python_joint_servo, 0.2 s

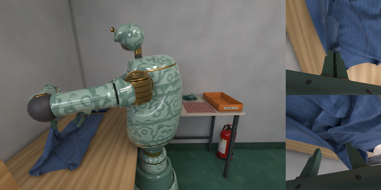R joints 66 41 -81 111 62 -66 45, 510 -89 906, 47 37 -80, -72 68 -10, 54. L joints 91 20 -91 84 -131 93 -78, 555 61 973, 20 -7 -98, -88 42 -21, 4. Torso joints 344. Base. Camera 34 728 1357, 2 -95 -31, -100 -1 -4
right.servo_j([1.158, 0.715, -1.418, 1.934, 1.080, -1.152, 0.782])
right.gripper.move(0.054)
left.servo_j([1.593, 0.353, -1.585, 1.472, -2.291, 1.631, -1.359])
left.gripper.move(0.004)
torso.move(0.344)
base.move(0.000, 0.000, 0.000)

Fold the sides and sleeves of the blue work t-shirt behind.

right.servo_j([1.087, 0.671, -1.388, 1.974, 0.910, -1.242, 1.050])
right.gripper.move(0.057)
left.gripper.move(0.005)
